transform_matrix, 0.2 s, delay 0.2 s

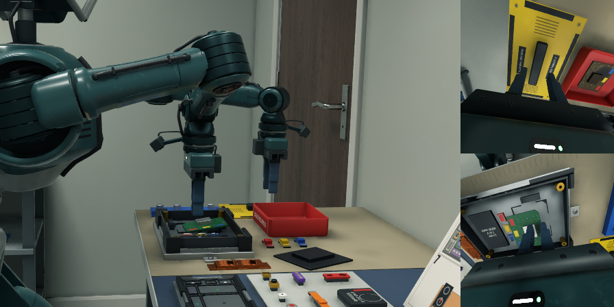R 361 55 55, 0 -1 -100, 0 100 -1, 14. L 566 260 62, -1 0 -100, 1 -100 0, 41. Base. Camera 160 -1318 371, 19 97 -14, 98 -19 3
right matrix: -1.000 -0.005 0.000 0.361 -0.005 1.000 -0.006 0.055 0.000 -0.006 -1.000 0.055; gripper: 0.014
left matrix: 1.000 0.011 -0.011 0.566 0.011 -1.000 0.001 0.260 -0.011 -0.001 -1.000 0.062; gripper: 0.041
base: 0.000 0.000 0.000

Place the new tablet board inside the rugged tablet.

right matrix: -0.999 -0.006 0.043 0.362 -0.006 1.000 -0.019 0.052 -0.042 -0.019 -0.999 0.057; gripper: 0.038
left matrix: 1.000 0.010 -0.010 0.566 0.010 -1.000 0.001 0.260 -0.010 -0.001 -1.000 0.062
